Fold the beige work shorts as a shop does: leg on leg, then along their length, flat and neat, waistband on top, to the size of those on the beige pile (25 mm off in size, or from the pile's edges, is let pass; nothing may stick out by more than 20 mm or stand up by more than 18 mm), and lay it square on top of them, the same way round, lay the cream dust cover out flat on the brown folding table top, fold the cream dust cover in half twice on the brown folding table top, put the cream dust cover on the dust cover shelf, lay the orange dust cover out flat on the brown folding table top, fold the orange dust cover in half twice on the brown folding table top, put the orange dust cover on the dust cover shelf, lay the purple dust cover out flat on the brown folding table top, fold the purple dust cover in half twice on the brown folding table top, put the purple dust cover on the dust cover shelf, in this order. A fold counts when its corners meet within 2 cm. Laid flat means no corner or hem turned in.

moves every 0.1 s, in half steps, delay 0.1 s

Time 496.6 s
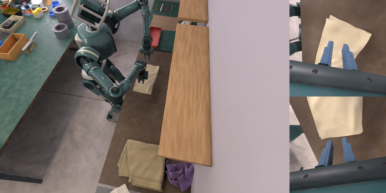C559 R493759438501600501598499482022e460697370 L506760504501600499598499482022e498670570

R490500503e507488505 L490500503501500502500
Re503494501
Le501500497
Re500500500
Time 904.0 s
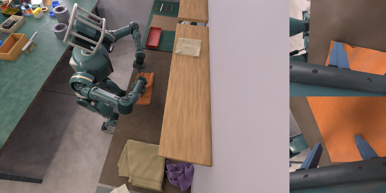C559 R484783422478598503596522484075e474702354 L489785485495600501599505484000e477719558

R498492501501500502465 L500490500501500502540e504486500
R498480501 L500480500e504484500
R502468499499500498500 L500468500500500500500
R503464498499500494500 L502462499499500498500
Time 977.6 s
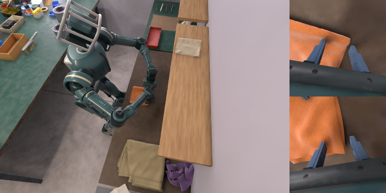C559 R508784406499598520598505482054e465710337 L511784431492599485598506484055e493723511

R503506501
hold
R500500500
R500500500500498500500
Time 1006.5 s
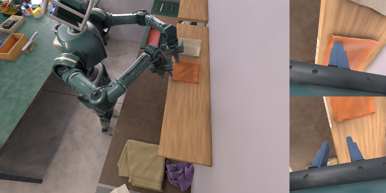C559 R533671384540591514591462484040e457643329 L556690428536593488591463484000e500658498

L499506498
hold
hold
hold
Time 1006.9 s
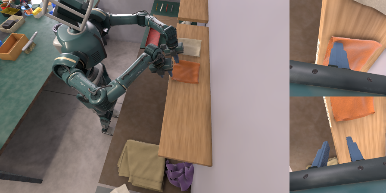C559 R533671384540591514591462484040e457643329 L556691428535593489592463485000e500658497

hold
L500504500
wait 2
L500504500
L500504500
L500506500
hold
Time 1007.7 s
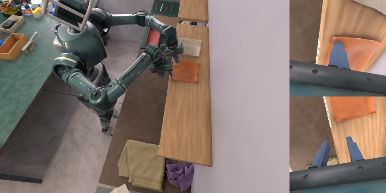C559 R533671384540591514591462484040e457643329 L556691428535593489592463485000e500659498

hold
hold
L502504499
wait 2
L500494500
L500484500
L501472502499502498500
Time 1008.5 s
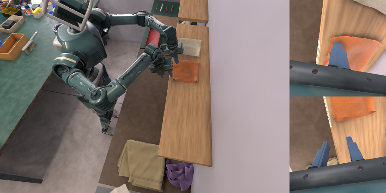C559 R533671384540591514591462484040e457643329 L556691428535593489592463485000e500658497

L499462503
L491460505500502500500
L485464506501500502500
L477472509501500502500
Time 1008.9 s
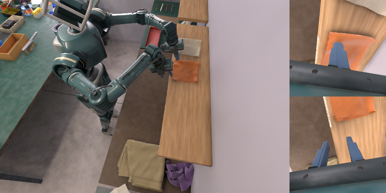C559 R533671384540591514591462484040e457643329 L554683429535593488591463484000e499654498

L468478512501500502500
R500500500 L464482514501500502500
L465484516
L464488514499500503500
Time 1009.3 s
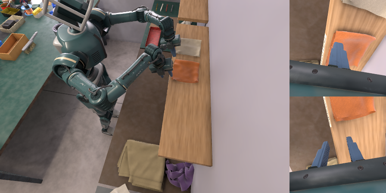C559 R533671384540591514591462484040e457643329 L548678431535593489592464484000e499653502

L464488514
L468490512501500502500
L472490512501500502500
L479494508
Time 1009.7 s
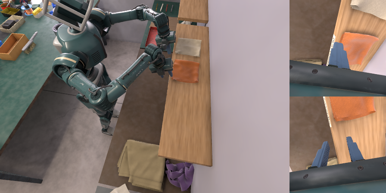C559 R533671384540591514591462484040e457643329 L540676434534594489592465484000e498653506

L485496506501500502500
hold
hold
L500500500
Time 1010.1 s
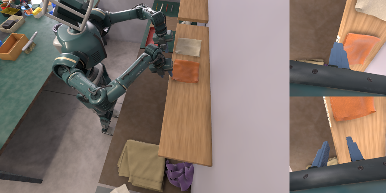C559 R533671384540591514591462484040e457643329 L537675435533594489593466484000e498653507

hold
R497500499500498500500 L498500501
R487500498499492498500 L490498506498502504500
R472500495496486498500 L479498516495502507500e496502525
R458502495495480496500 L468498532491502512500e491504544
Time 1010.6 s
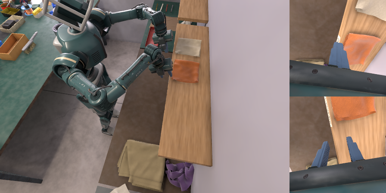C559 R531671383540590515591461488040e455643327 L536675436531594488593467483000e498653510

R448504493494474494500 L462498545489502513500
R448504493493472492500 L460498551489504513500
R454502492494474494500 L460500551490504515500
R458506492491478496500 L464502549492502514500
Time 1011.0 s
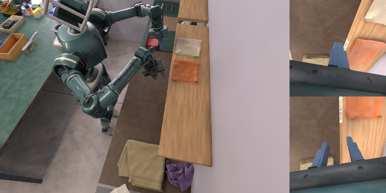C559 R521672382542589518590456507040e447647320 L528674446522595480595475484000e494656523

R464506493488480495500 L467500547491502512500
R473504493480482493500 L471500542490500510500
R479504491473484493500e492484498 L477500536487500510500
R481504490470486492500 L480502533487500510500
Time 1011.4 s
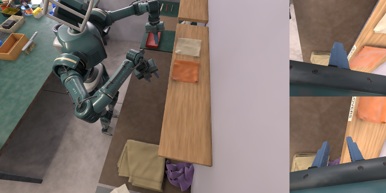C559 R513673380544589514585454525040e444646317 L520674455514595472597481485000e489660533

R482504489468486493500 L479504535487498510500
R483504491468486493500 L478504538487498510500
R483506494470484492500 L479502540487498510500
R482506492470484492500 L478502543487498510500
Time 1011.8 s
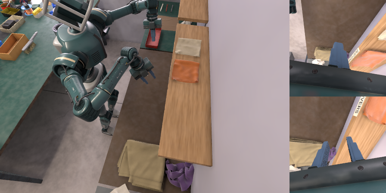C559 R510674378549587498578457545040e443643317 L516675463508592462598486488000e482663543

R482504489470486492500 L477502544487500510500
R482506489467486491500 L475502545487500510500
R482508492467486491500 L477504548488498511500
R484506493470486492500 L478504550487498510500
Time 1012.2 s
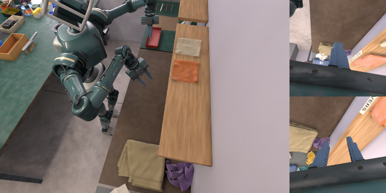C559 R506675376556581484569465563040e443642318 L510676473502588453599492490000e472666554

R486506492470486492500 L478504550487500510500
R487506494473486493500 L479504547489500509500
R488506495476490495500 L482502541491498508500
R492504498482492497500 L486502531492498507500
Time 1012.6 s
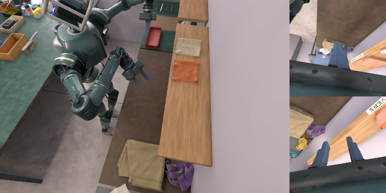C559 R503676374563573474560476576040e443641318 L505676483497584445600498491000e460666562

R495502499486494496500 L491502521
L495502512498500501500
R499500498
L500500500
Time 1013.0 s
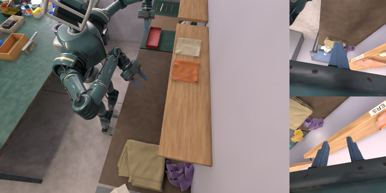C559 R502677374566569470557481580040e444641318 L504677487495582443600500492000e456665564

hold
R500502500
R500506500 L500506500
R500516500e498508501 L500516500e500514500
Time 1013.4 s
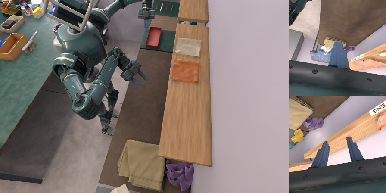C559 R502677374566569470557481580040e444641318 L504677487495582443600500492000e456665564

R500528500e497522502 L500528500e502528499
R500536500e498536501 L500536500e502538499
R500544500e500544500 L500544500e500540500
R500554500e502548499 L500554500e497544502
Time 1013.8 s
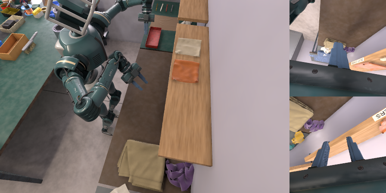C559 R501685374566569470557481580040e443648318 L504685487495582443600500492000e456673564

R500550500e502546499 L500548500e498544501
R500542500e500540500 L500542500e500538500
R500540500e500540500 L500540500e500538500
R500542500e500542500 L500542500e500540500
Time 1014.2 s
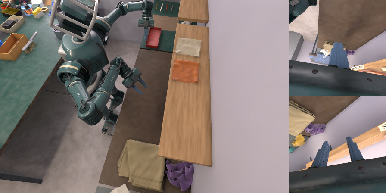C559 R501695374566569470557481580040e443658318 L504695487495582443600500492000e455682564

R500542500e500542500 L500542500e502542499
R500538500e500540500 L500538500e502542499
R500540500e500540500 L500540500e502540499
R500540500e500540500 L500540500e502540499
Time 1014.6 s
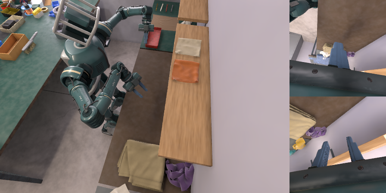C559 R501704374566569470557481580040e443667318 L504704487495582443600500492000e455691564

R500540500e500540500 L500540500e500540500
R500538500e500540500 L500540500e500540500
R500538500e500540500 L500540500e500540500
R500542500e500540500 L500540500e500540500
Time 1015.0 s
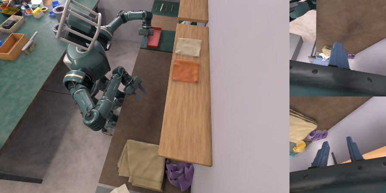C559 R502713374566569470557481580040e443676318 L504713487495582443600500492000e455700564

R500538500e500538500 L500538500e502538499
R500538500e500538500 L500538500e502538499
R500536500e500538500 L500536500e502538499
R500536500e500538500 L500536500e502538499
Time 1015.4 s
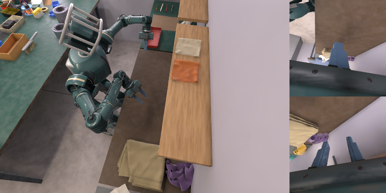C559 R502721374566569470557481580040e443684318 L504721487495582443600500492000e456708564

R500530500e498534501 L500530500e503536498
R500520500e498526501 L500520500e505530497
L500508500
R500502500
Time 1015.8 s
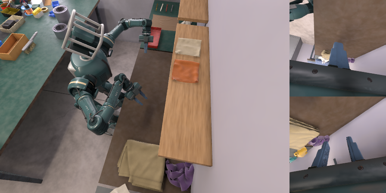C559 R502726374566569470557481580040e443689318 L504726487495582443600500492000e456714564

hold
hold
hold
hold
B500496500
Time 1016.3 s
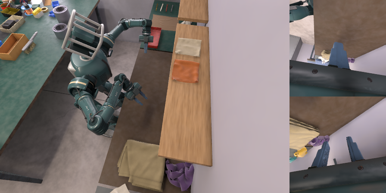C559 R502726374566569470557481580040e443689318 L504726487495582443600500492000e456714564

B501489500
B502481500
B503475501
B503471501
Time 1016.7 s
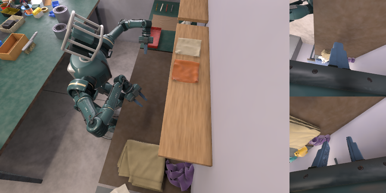C559 R501726368566569470557481580040e443689311 L503726482495582443600500492000e456714557

B503469501
R500500500 B502469500
B502473500
B502478501
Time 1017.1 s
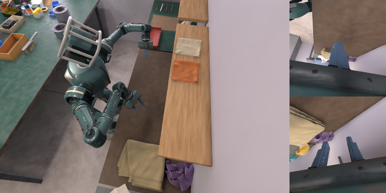C559 R500726355566569470557481580040e442689298 L502726468495582443600500492000e454714544

B502485501
B501493500
hold
hold
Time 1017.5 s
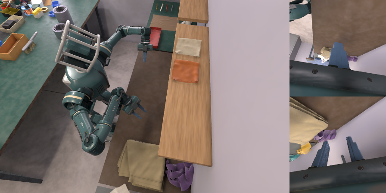C559 R500726349566569470557480580040e442689294 L502726463496582443600500492000e454714540

R511508496 B500500500
R524516489498500501500
R537526483496500500500
R545532481493500500500
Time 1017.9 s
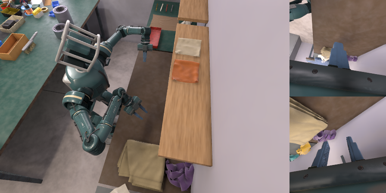C559 R504728348565569470557481580040e443691294 L502726463496582443600500492000e454714540

R550534478
R550536475496500500500
R549534474494500501500
R548534475494500501500
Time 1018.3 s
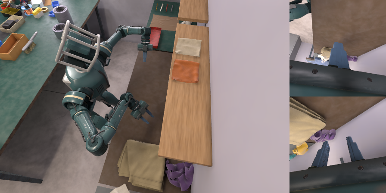C559 R514736343565568467557485581040e446696295 L502726463496582443600500492000e454714540

R547532473495500499500
R547532470495500499500
R546532468494500501500
R546532468494500501500e510508506
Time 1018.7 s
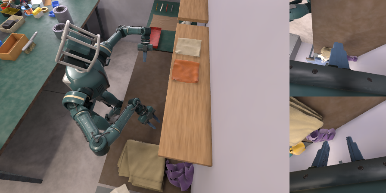C559 R525743337565567463557489581040e448699296 L502726463496582443600500492000e454714540

R546530468495500499500
R547528466495500499500
R546530464496500500500
R545530462497502502500
